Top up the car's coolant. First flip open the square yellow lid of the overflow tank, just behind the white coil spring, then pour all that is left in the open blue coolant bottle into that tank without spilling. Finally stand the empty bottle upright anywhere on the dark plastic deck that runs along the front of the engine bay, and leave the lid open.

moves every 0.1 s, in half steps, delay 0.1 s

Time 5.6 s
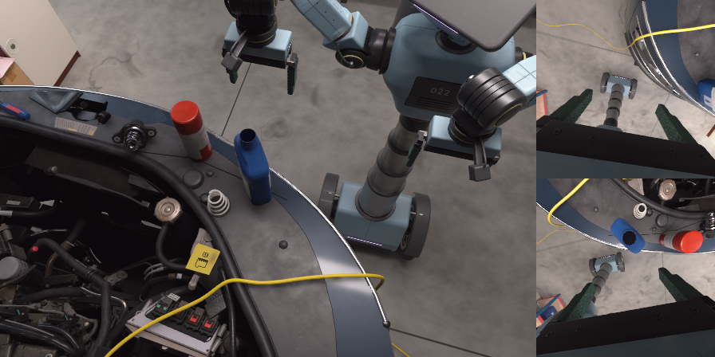C563 R491657383499600500404499529110e503638447 L578675341500600500404500529110e640638378

hold
R497508500497498500500
R493518502492496501500
R485536509482492503500
R479554517473486504500
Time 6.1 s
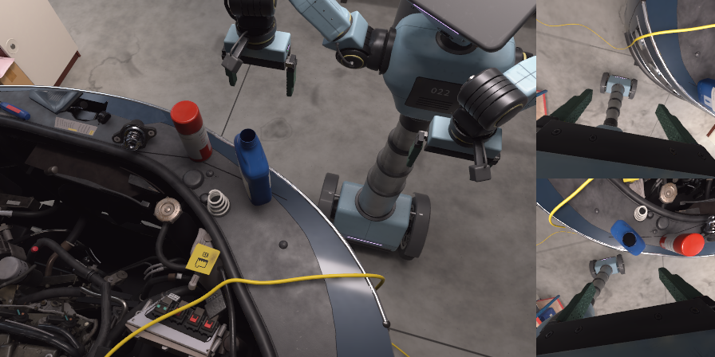C563 R490659383499600496404500527110e502639450 L578675341500600500404500529110e640638378

R474566523466482504500
R474572526465482502500
R477572522465480502500
R479572519465478502500
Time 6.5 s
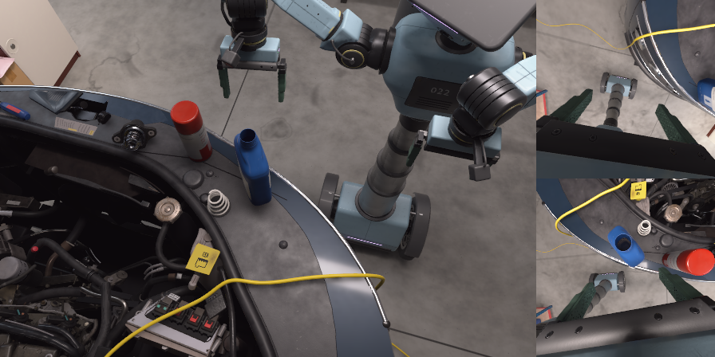C563 R485674388498596471401502514110e489653468 L578675342500600500404500529110e640638378

R482568516468476502500
R483562512469478501500
R484558500472476500500
R489558488473474499500
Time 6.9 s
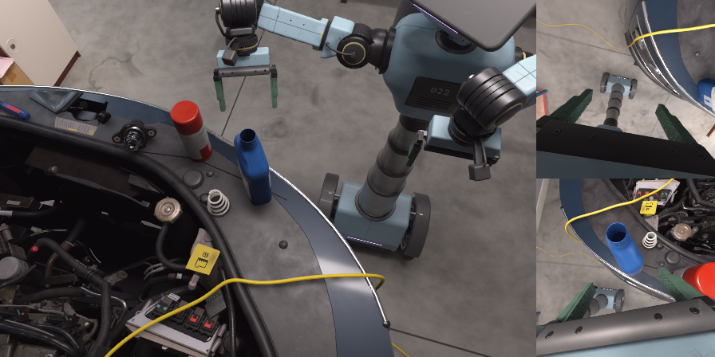C563 R481687391504585448400502496110e476686475 L578675342500600500404500529110e640638378

R487552482476476498500e496646435
R488546477477478497500e509604466
R488538480481482498500e512566492
R491524482488486498500e507534503
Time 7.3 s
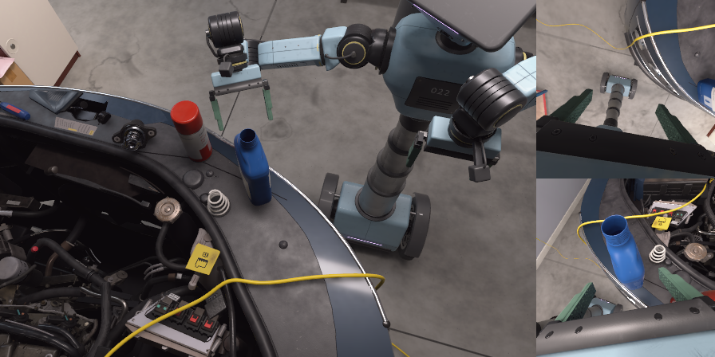C563 R478697387515574434402501478110e473718463 L578676341500600500404500529110e640638378

R494512488493492499500e503512505
hold
hold
hold
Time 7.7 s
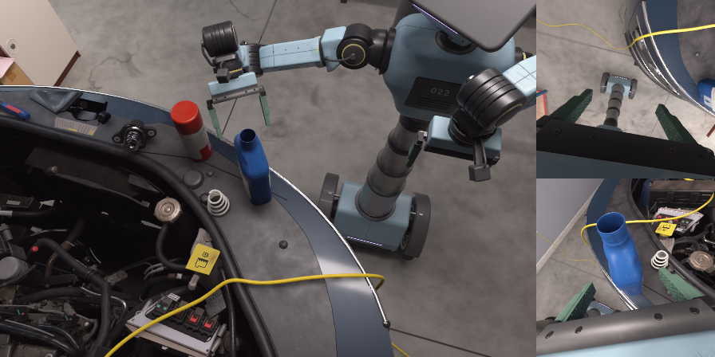C563 R477699384519571432404500473110e474723463 L578675341500600500404500529110e640638378

hold
hold
R503512487500500500479
R507526472
R511536460500502500500
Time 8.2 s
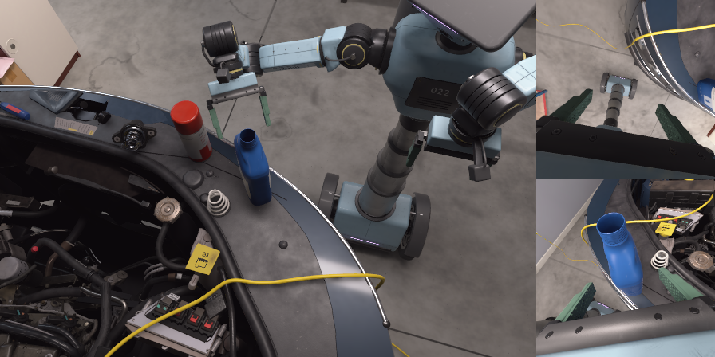C563 R478701383519571432404500473102e475724463 L578675341500600500404500529110e640638378

R512538456
R511536460500502500500
R508530471
R505522478
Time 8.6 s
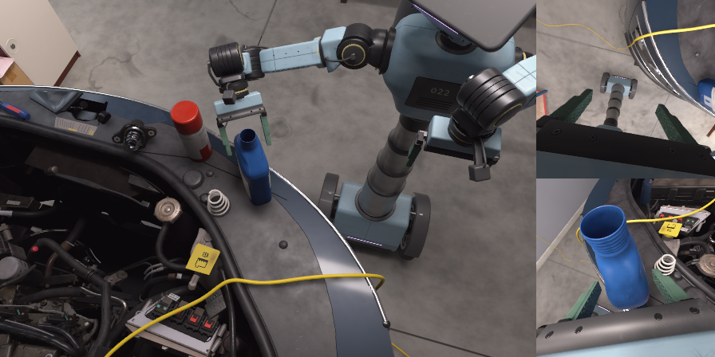C563 R480708375518571432403500474089e475725462 L578675341500600500404500529110e640638378

R504514485
R501506493
hold
hold
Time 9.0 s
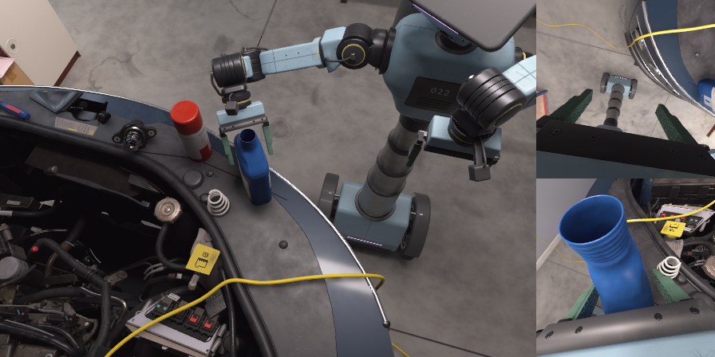C563 R481711372518571432403500474089e475726462 L578675341500600500404500529110e640638378

R502500501500500500460
R500500500500500500460
R500500500500500500460
R500500500500500500460
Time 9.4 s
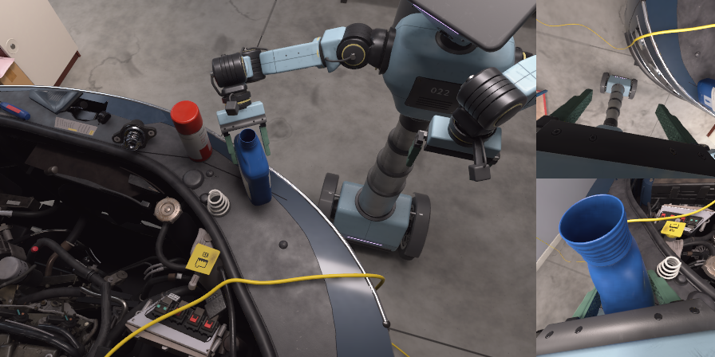C563 R481711372518571432403500474066e475726462 L578675341500600500404500529110e640638378

R500500500500500500490
R500500500500500500490
R500500500500500500490
hold
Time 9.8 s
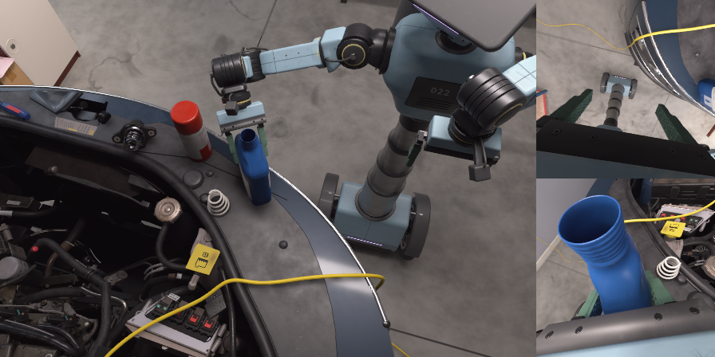C563 R481711372518571432403500474063e475726462 L578675341500600500404500529110e640638378

hold
hold
hold
R501492496500504500500
R501482486500510500500
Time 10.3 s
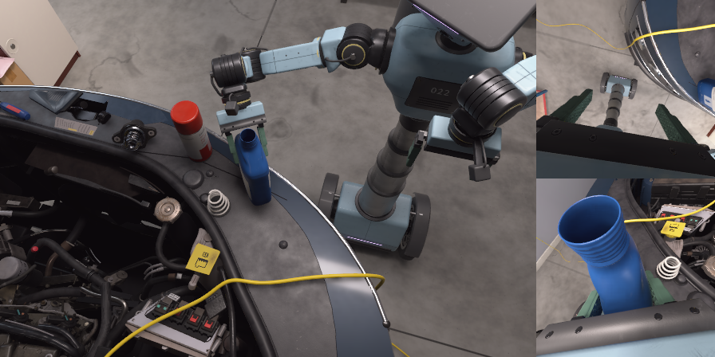C563 R481711372518571432403500474063e475726462 L578675341500600500404500529110e640638378

R506472467498516499500
R510470452496520499500
R512476440494522498500
R513484436494522498500
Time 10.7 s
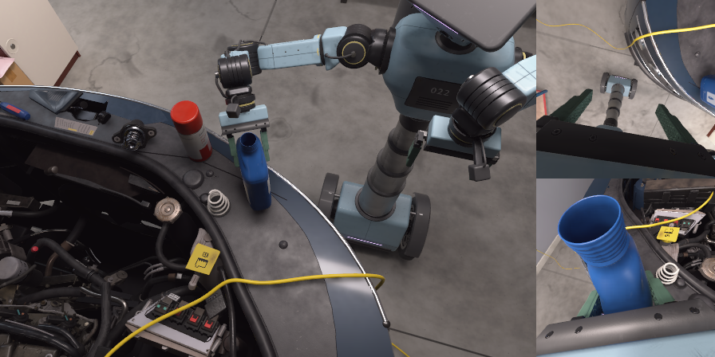C563 R482707364510570429401501487063e472714460 L578675341500600500404500529110e640638378

R516490429496524499500
R520496421496524499500
R519502423497524500500
R515508433500524500500
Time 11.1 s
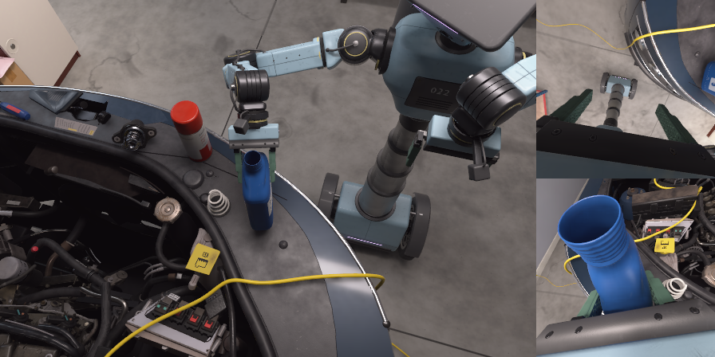C563 R486705348498568426400501504063e474717441 L578675341500600500404500529110e640638378

R510512449502522501500
R506516464503520500500
R501516480503516500500
R499512492504510501500
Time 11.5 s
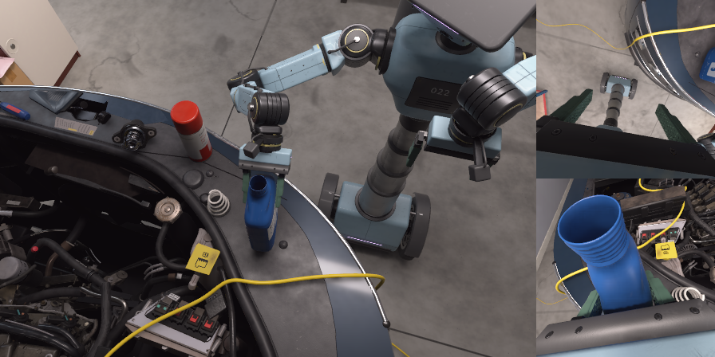C563 R487709338486569429402501520063e477719430 L578675341500600500404500529110e640638378

hold
R500500500
hold
hold
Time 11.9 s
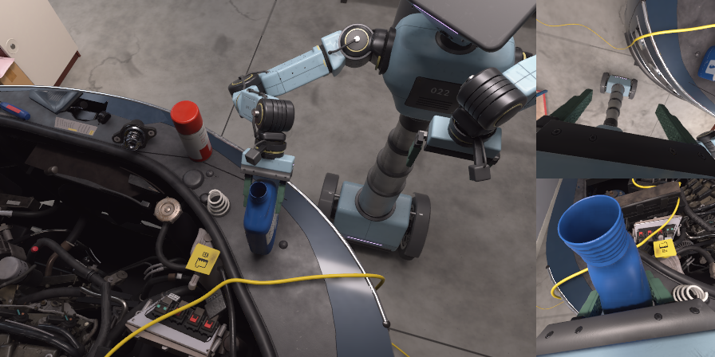C563 R487710337483570431403500523063e477719429 L578675341500600500404500529110e640638378

R500502500
R502506501
R500510503
R499510502
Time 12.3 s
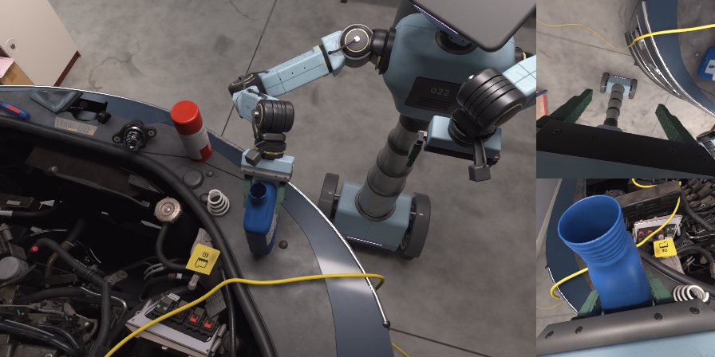C563 R487711337484570431403500523063e477719430 L578675341500600500404500529110e640638378

R500510500
R500498500
hold
hold
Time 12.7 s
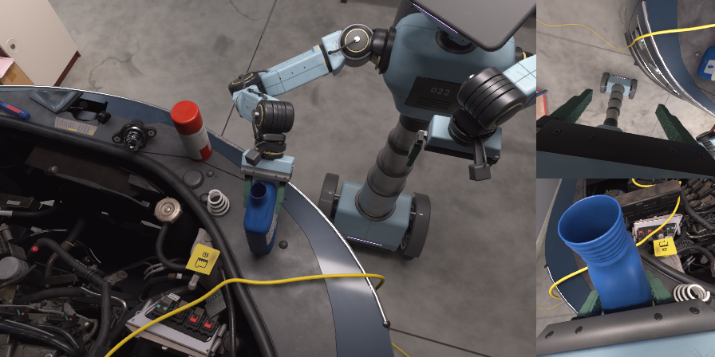C563 R487711338483570431403500523063e477720430 L578675341500600500404500529110e640638378

hold
hold
hold
R501500498500500500529
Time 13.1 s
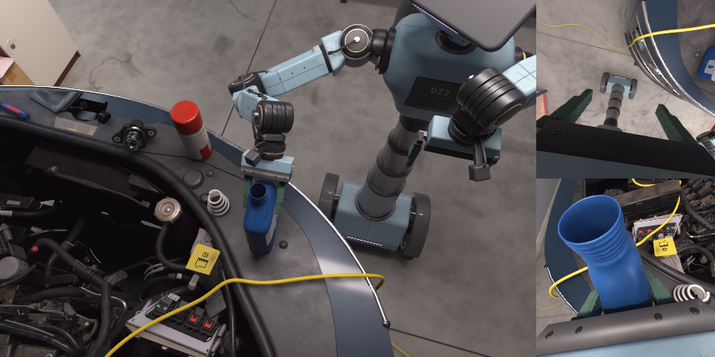C563 R487711338484570431403500523063e477720430 L578675341500600500404500529110e640638378

hold
hold
hold
hold
